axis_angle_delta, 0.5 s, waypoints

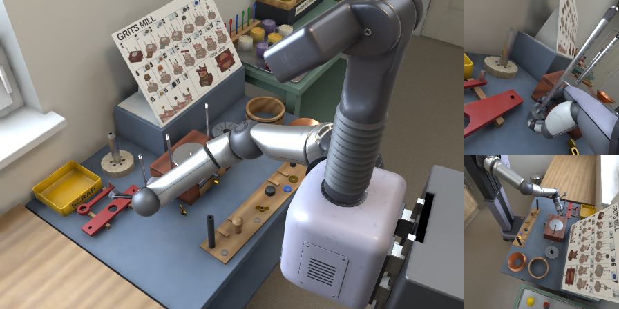R 596 -189 801, 39 -13 -91, 9 -98 18, 18, tips 13 23 104, 20 53 106, 5 54 104, -9 36 47. Base. Camera -7 499 1795, 32 -65 -69, -90 -44 -1

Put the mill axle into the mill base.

position: -5.2 -1.4 5.6; rotation: 0.00 0.01 1.00 17.8; gripper: 0.3; thumb: 0.2 2.0 -0.7; index: -0.2 -1.1 -0.3; middle: 0.0 -0.9 -0.4; ring: 0.0 0.0 0.0
